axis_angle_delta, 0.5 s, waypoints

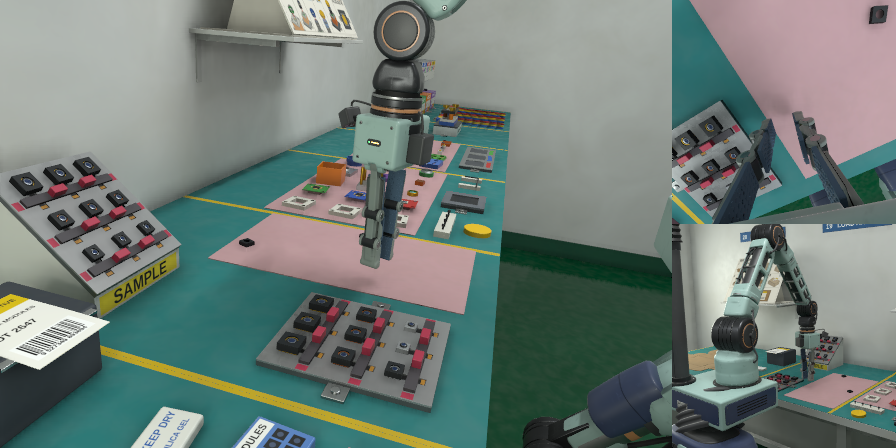R 468 58 57, 1 1 -100, -24 -97 -1, 28. Base. Camera 330 708 330, 28 -90 -34, -94 -32 8

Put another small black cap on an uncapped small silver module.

position: 5.6 -15.3 -0.8; rotation: -0.03 -0.01 -1.00 11.8
base: 0.0 0.0 0.0
